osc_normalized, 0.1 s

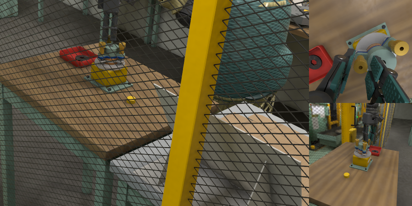R 656 -183 178, 1 0 -100, 74 67 1, 31. Camera 1785 897 726, -71 -53 -46, -64 76 12

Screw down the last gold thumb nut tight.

[0.000, 0.000, 0.000, 0.003, -0.003, 0.323, 0.45]
